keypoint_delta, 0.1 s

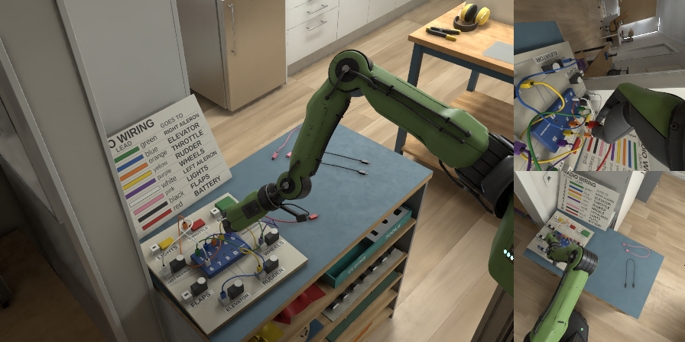R -107 914 846, -46 72 52, -76 -1 -65, 1, tips 15 35 124, 16 58 125, 6 44 63, -10 42 56. Base. Camera 1941, -3 66 75, 100 4 0

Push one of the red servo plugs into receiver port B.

R500525500496500498503500503t502509497i502491497m500500500r500499500
